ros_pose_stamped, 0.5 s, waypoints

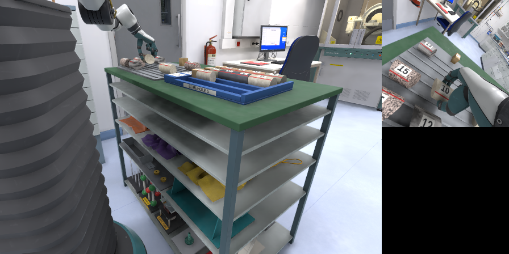R 643 -305 951, 0 0 -100, 49 -87 0, 42, tips 15 19 124, 24 75 125, 7 76 125, -10 40 59, -21 40 54. Base. Camera -541 -378 1060, 90 -13 -41, -14 -99 1
pose: {position: {x: 0.6431, y: -0.3048, z: 0.9508}, orientation: {x: -0.967, y: -0.256, z: -0.001, w: 0.000}}
gripper: {position: 0.0420}
thumb: {thumb_x: 0.0149, thumb_y: 0.0185, thumb_z: 0.1243}
index: {index_x: 0.0236, index_y: 0.0754, index_z: 0.1253}
middle: {middle_x: 0.0068, middle_y: 0.0756, middle_z: 0.1252}
ring: {ring_x: -0.0096, ring_y: 0.0400, ring_z: 0.0595}
little: {little_x: -0.0211, little_y: 0.0397, little_z: 0.0539}
base: {forward: 0.0000, left: 0.0000, turn_left: 0.000}

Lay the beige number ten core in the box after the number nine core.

pose: {position: {x: 0.5798, y: -0.3798, z: 0.9951}, orientation: {x: -0.943, y: -0.333, z: -0.006, w: -0.016}}
gripper: {position: 0.0270}
thumb: {thumb_x: 0.0179, thumb_y: 0.0536, thumb_z: 0.1131}
index: {index_x: 0.0217, index_y: 0.0567, index_z: 0.1211}
middle: {middle_x: 0.0060, middle_y: 0.0579, middle_z: 0.1199}
ring: {ring_x: -0.0105, ring_y: 0.0418, ring_z: 0.0565}
little: {little_x: -0.0212, little_y: 0.0410, little_z: 0.0519}
